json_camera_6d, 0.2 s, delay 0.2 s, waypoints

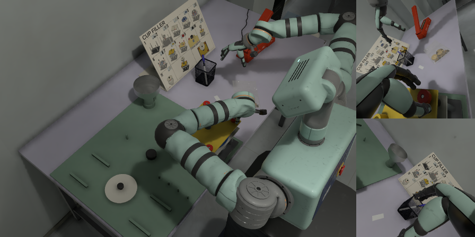R 234 -242 1472, 2 63 77, -88 -36 31, 81, tips 13 -10 103, 18 89 104, 3 90 105. L 221 -9 1344, 3 64 77, 12 76 -64, 39, tips 13 -13 105, 21 -65 105, 5 -65 105. Base. Camera 1993, -1 -63 -78
{"right": {"position": [0.234, -0.242, 1.472], "rotation": [-0.474, 0.686, -0.552, -0.880, -0.357, 0.313], "gripper": 0.081, "thumb": [0.013, -0.010, 0.103], "index": [0.018, 0.089, 0.104], "middle": [0.003, 0.090, 0.105]}, "left": {"position": [0.221, -0.009, 1.344], "rotation": [0.993, -0.108, 0.054, 0.118, 0.760, -0.639], "gripper": 0.039, "thumb": [0.013, -0.013, 0.105], "index": [0.021, -0.065, 0.105], "middle": [0.005, -0.065, 0.105]}, "base": [0.000, 0.000, 0.000]}

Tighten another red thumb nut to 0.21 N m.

{"right": {"position": [0.234, -0.243, 1.472], "rotation": [-0.474, 0.686, -0.552, -0.880, -0.358, 0.312], "gripper": 0.081, "thumb": [0.013, -0.010, 0.103], "index": [0.018, 0.089, 0.104], "middle": [0.003, 0.090, 0.105]}, "left": {"position": [0.212, -0.026, 1.336], "rotation": [0.908, -0.336, 0.251, 0.419, 0.692, -0.588], "gripper": 0.040, "thumb": [0.013, -0.013, 0.105], "index": [0.020, -0.065, 0.105], "middle": [0.005, -0.064, 0.105]}, "base": [0.000, 0.000, 0.000]}
